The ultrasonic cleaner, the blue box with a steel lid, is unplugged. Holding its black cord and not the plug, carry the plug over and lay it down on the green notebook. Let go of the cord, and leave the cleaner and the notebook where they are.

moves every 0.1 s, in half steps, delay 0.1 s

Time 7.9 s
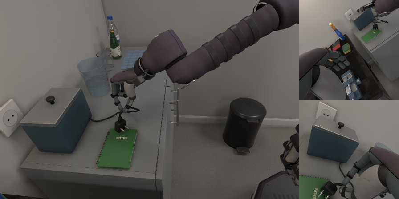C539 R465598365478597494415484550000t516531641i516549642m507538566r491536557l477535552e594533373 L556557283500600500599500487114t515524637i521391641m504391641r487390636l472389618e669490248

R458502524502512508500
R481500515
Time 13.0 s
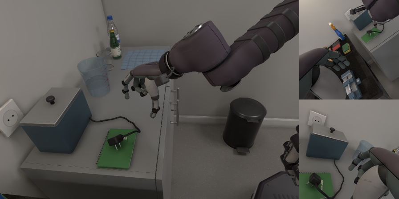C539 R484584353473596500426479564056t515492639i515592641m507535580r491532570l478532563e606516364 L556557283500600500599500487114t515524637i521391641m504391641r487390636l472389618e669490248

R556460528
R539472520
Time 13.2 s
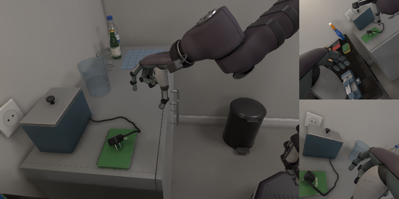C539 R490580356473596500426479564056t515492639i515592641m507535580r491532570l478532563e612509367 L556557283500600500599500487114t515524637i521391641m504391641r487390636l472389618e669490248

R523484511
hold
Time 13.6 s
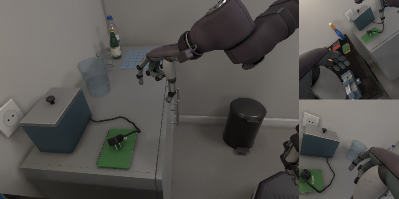C539 R494577358473596500426479564056t515492639i515592641m507535580r491532570l478532563e617505369 L556557283500600500599500487114t515524637i521391641m504391641r487390636l472389618e669490248

hold
hold
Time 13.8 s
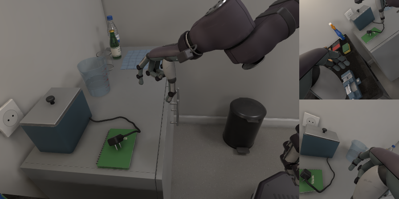C539 R494577358473596500426479564056t515492639i515592641m507535580r491532570l478532563e617505369 L556557283500600500599500487114t515524637i521391641m504391641r487390636l472389618e669490248

hold
hold
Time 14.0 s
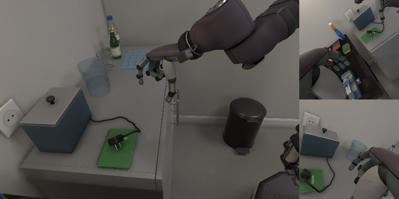C539 R494577358473596500426479564056t515492639i515592641m507535580r491532570l478532563e617505369 L556557283500600500599500487114t515524637i521391641m504391641r487390636l472389618e669490248

hold
hold
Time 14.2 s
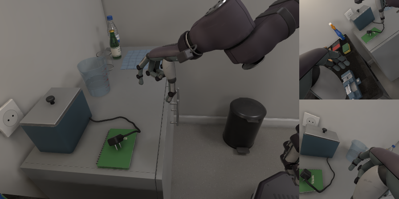C539 R494577358473596500426479564056t515492639i515592641m507535580r491532570l478532563e617505369 L556557283500600500599500487114t515524637i521391641m504391641r487390636l472389618e669490248

hold
hold
R502498502
done
